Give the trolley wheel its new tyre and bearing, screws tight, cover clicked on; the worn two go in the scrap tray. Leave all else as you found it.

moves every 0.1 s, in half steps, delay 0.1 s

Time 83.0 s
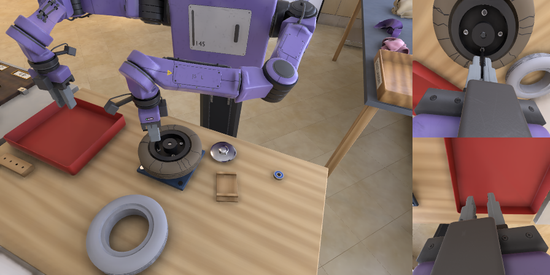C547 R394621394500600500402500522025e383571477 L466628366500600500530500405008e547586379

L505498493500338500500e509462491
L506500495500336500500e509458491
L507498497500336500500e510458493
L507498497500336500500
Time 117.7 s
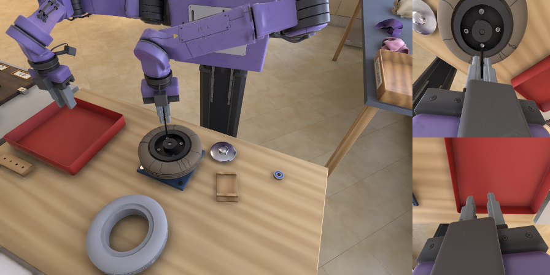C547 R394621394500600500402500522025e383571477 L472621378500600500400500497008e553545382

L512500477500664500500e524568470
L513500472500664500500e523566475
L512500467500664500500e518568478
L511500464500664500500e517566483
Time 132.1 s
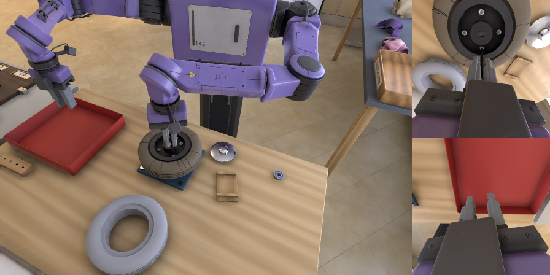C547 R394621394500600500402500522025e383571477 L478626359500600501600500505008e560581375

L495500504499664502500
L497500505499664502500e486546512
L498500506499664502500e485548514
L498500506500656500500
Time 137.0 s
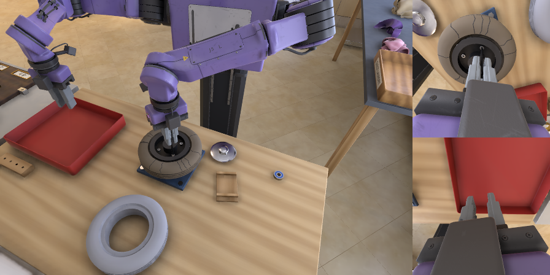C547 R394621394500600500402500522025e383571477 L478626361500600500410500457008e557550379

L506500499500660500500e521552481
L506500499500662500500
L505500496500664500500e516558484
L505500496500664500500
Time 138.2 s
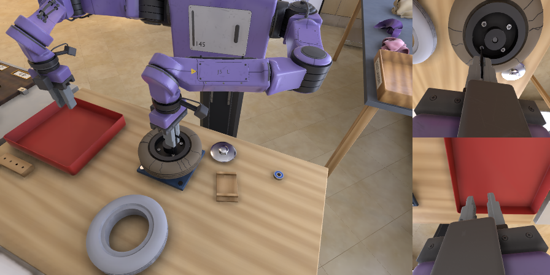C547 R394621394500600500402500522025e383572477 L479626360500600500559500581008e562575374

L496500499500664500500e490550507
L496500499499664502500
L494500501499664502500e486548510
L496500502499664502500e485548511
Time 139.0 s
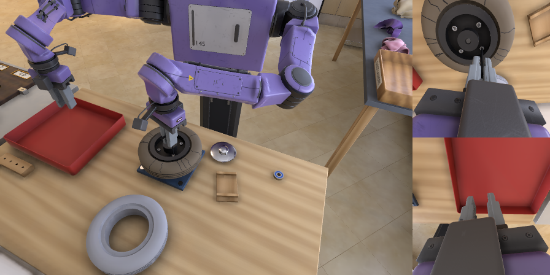C547 R394621394500600500402500522025e383571477 L477626360500600501566500425008e558589377

L500500503499616502500e497516505
hold
hold
L502500501500510500500
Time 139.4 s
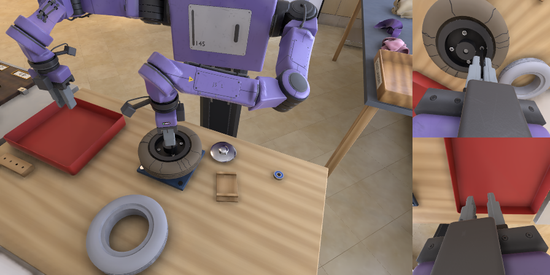C547 R394621394500600500402500522025e383571477 L477626360500600500513500401008e556593378

hold
hold
hold
L500508500
L500516500
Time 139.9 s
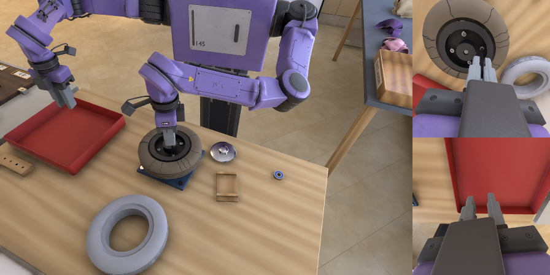C547 R394621394500600500402500522025e383571477 L477626361500600500510500401008e557593378

L500516500
hold
L500504500
hold
hold
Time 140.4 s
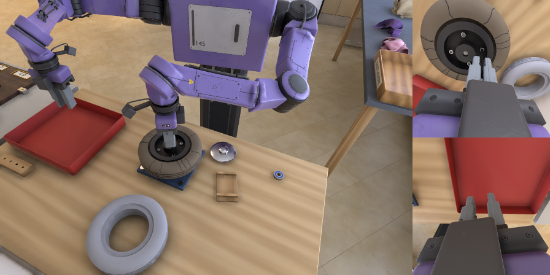C547 R394621394500600500402500522025e383571477 L477628361500600500510500401008e557594378

L501500498500450500500e503488495
L501500496500400500500
L502498494500360500500e512462487
L502498494500346500500
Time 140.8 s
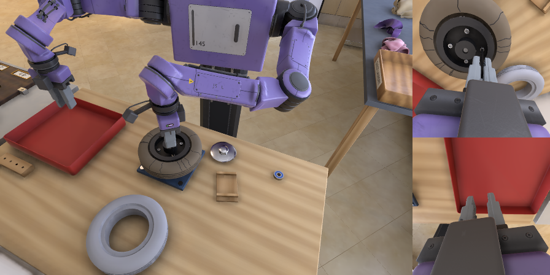C547 R394621394500600500402500522025e383571477 L477628360500600500539500408008e557593378

L503498495500340500500e511460488
L505498496500338500500
L507498497500336500500e510458490
L507498497500336500500
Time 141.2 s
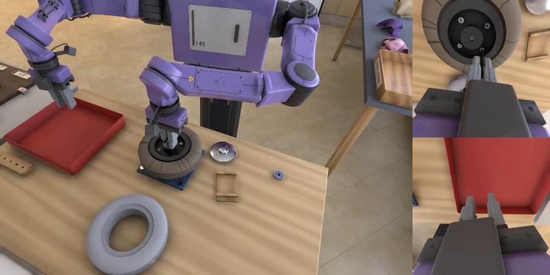C547 R394621394500600500402500522025e383571477 L478628360500600500595500470008e559586376

L507498500500336500500e513452492
L507498500500336500500e512454494
L506498502500334500500
L505498503500336500500e507452497
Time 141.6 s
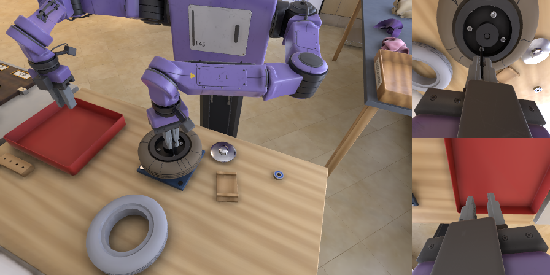C547 R394621394500600500402500522025e383571477 L479628360500600500583500555008e561579374

L505498503500336500500
L504498505500336500500e502450501
L502498504500334500500e498450503
L501498506500334500500
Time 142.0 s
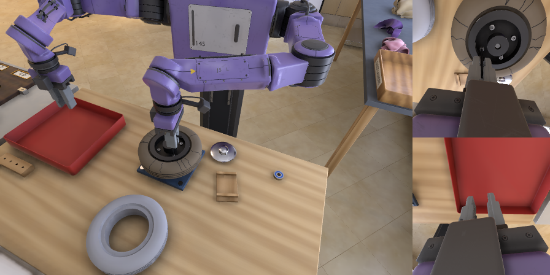C547 R394621394500600500402500522025e383571477 L479628360500600500509500600008e562571374

L498498506500336500500e494446508
L498498506500336500500e493448510
L497498505502336501500
L498498503502336501500e483450513
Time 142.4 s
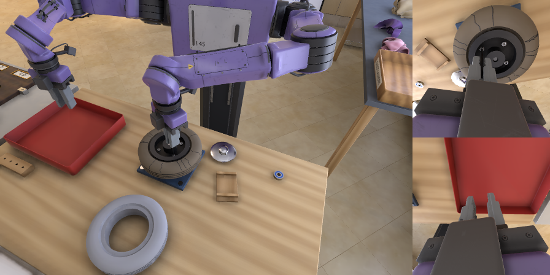C547 R394621394500600500402500522025e383571477 L479628361500600499428500569008e561562375

L496498502500336500500
L494498501500336500500e482450519
L496498499500336500500
L495498497500344500500e479454522
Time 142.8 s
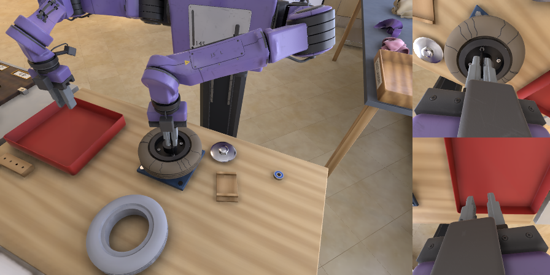C547 R394621394500600500402500522025e383571477 L478628362500600500401500487008e558554377

L497492498500384500500
L500484497500440500500
L502484501499520502500e505502496
L503490502499588502500e518526486
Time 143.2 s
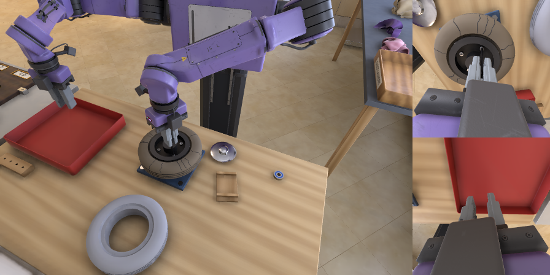C547 R393621394500600500402500522025e383571477 L478626361500600500424500436008e556548380

L506496502500632500500e522544479
L506500499500652500500
L507500497500660500500e520552480
L506500499500662500500e518554481
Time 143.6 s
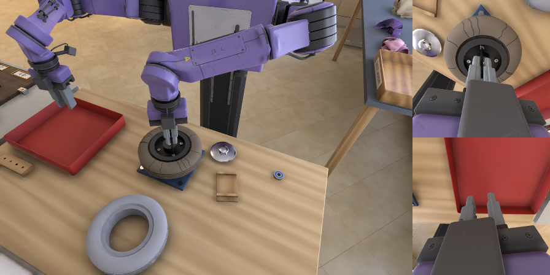C547 R394621394500600500402500522025e383572477 L478626361500600500400500497008e559553378

L507500497500664500500
L505500496500664500500e512554487
L505500493500664500500e508556489
L503500492500664500500e504558491
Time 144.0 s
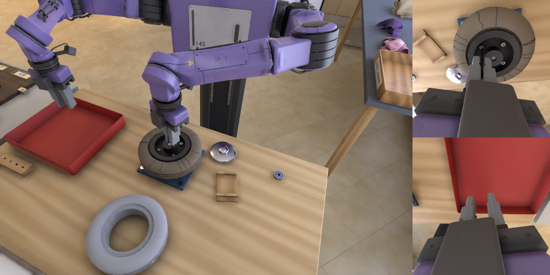C547 R394621394500600500402500522025e383571477 L479625361500600501435499576008e561561375

L500500493499664502500e500556493
L499500494499664502500
L499500494499664502500e500550497
L498500496497664500500e493550500
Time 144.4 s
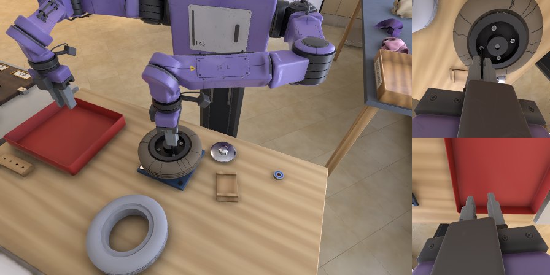C547 R394621394500600500402500522025e383571477 L479625360500600501518499598008e562569374

L495500497498664499500e490552503
L495500497498664499500e489552505
L494500498500664500500
L496500499500664500500e487552508
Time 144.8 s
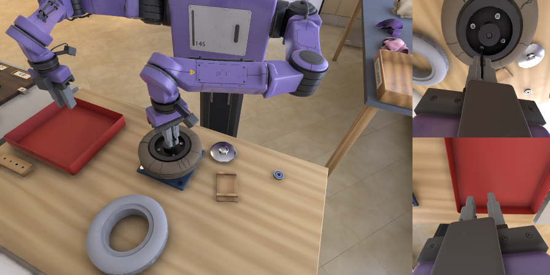C547 R394621394500600500402500522025e383571477 L478625359500600500588500547008e561577374

L494500501500664500500
L496500502500664500500e487548511
L496500502500664500500e488550513
L498500503500664500500
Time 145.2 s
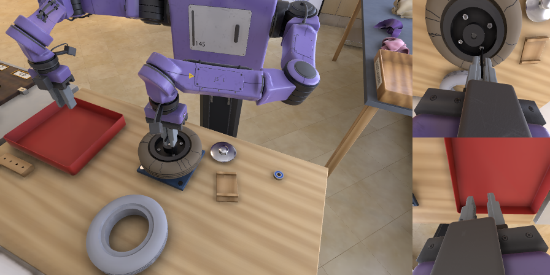C547 R394621394500600500402500522025e383571477 L478625360500600500592500461008e559585375

L497500505500664500500e484546516
L498500506500656500500
L499500504500616500500
hold
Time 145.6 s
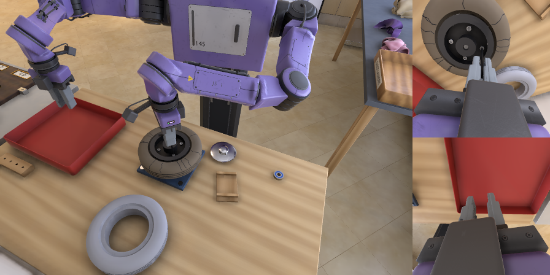C547 R394621394500600500402500522025e383571477 L477626360500600500530500405008e556592378

hold
hold
hold
hold
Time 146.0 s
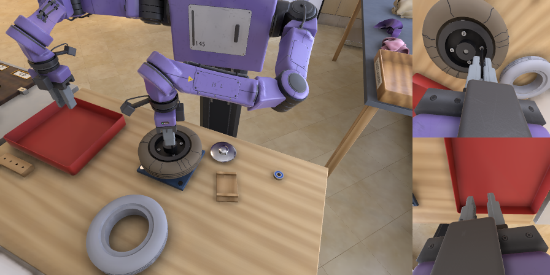C547 R394621394500600500402500522025e383571477 L477626360500600500511500401008e556594378

hold
L500508500
L500514500
hold
L500508500
hold
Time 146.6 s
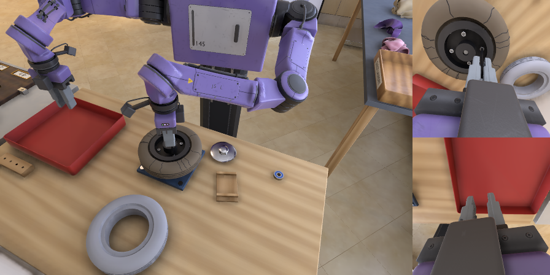C547 R394621394500600500402500522025e383571477 L477627360500600500511500401008e556595378

hold
hold
L501500498500452500500
L502500497500402500500e511470488
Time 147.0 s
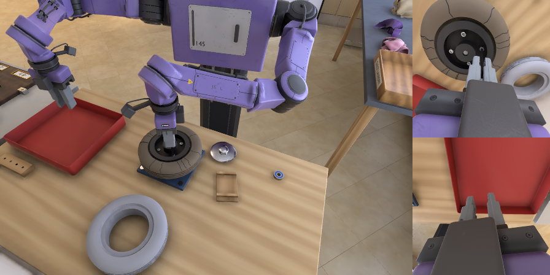C547 R394621394500600500402500522025e383571477 L477627360500600500511500401008e556595379

L503498495500362500500e515462486
L503498495500344500500
L503498495500338500500e517456487
L505498496500336500500
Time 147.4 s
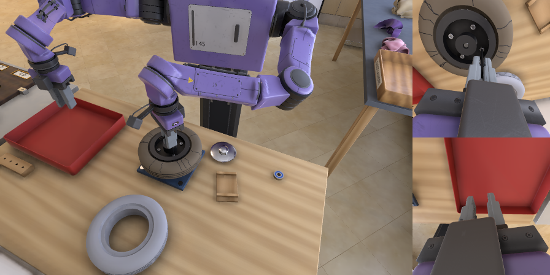C547 R394621394500600500402500522025e383571477 L477628360500600500565500424008e558590377

L505498496500336500500e514460490
L507498497500336500500
L507498500500336500500e513458492
L507498500500336500500
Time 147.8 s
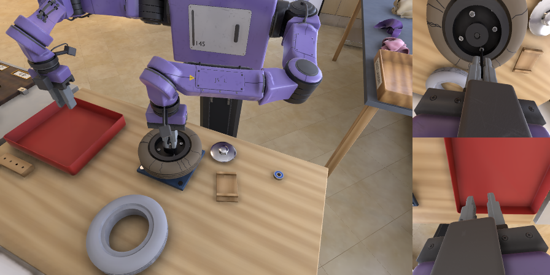C547 R394621394500600500402500522025e383571477 L478627359500600500600500503008e560583375

L506498502500336500500e511456495
L506500502500336500500
L505498503500336500500e501452498
L504498505501336498500
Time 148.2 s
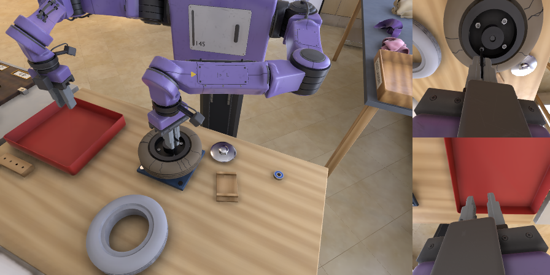C547 R394621394500600500402500522025e383571477 L479627360499600500560500580008e562575374

L503498507501336498500e498448503
L501498506501334498500e497450505
L500498507500334500500
L498498506500336500500e491448509
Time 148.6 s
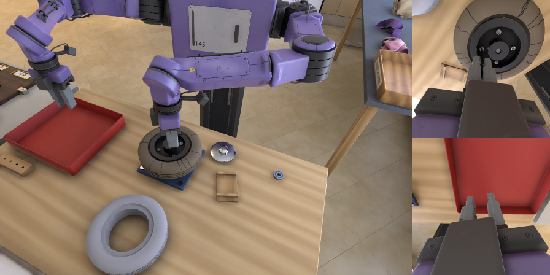C547 R393621394500600500402500522025e383572477 L479627361500600500476500597008e562567374

L497498505500336500500
L495498504500336500500e485448514
L496498502500336500500
L494498501500336500500e482450519
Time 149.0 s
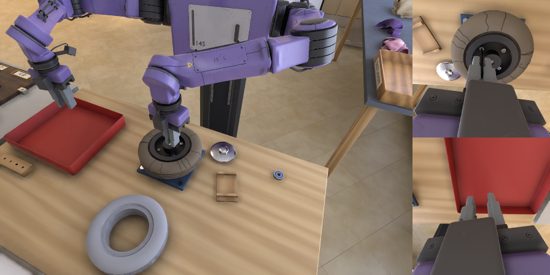C547 R394621394500600500402500522025e383571477 L479627361500600500409500542008e560558376

L496498499500336500500
L495496497500344500500e479454522
L497484498500384500500
L498474499
